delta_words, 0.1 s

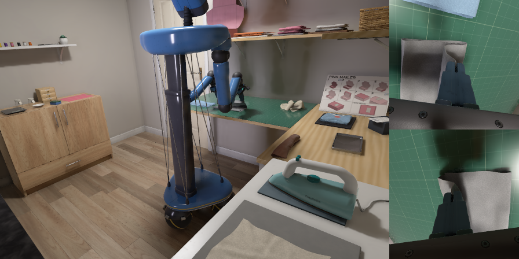R 376 483 1914, 25 92 31, -57 40 -72, 2. L 185 480 2064, 25 92 31, 57 -40 72, 2. Base. Camera 1380, -2 36 93, 100 6 0

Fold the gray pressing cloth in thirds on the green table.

R left 11 down 15 near 16 tipnear 1 tipleft 1 close 2 L left 11 down 16 near 15 tipnear 1 tipleft 1 open 1 B500500500
